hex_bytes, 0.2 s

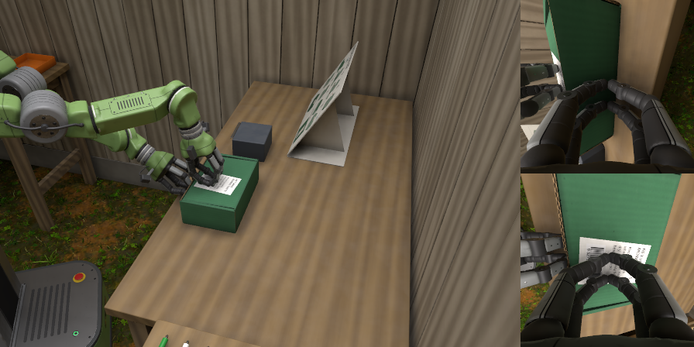R -135 764 959, 27 96 -5, 94 -27 -19, 0, tips 18 -2 145, 18 8 148, -18 6 146, -18 -5 145. L -199 828 995, 80 55 -25, -52 84 15, 0, tips 18 7 146, 18 -6 146, -18 -6 146, -18 7 146. Base. Camera 1640, 0 61 79, 100 0 0

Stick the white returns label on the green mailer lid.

7FD784727800800800FFF80079981980087381A80085C81980079981A7D481177E800800800FFF80085381580079D8148007AD80E80085A803800800800
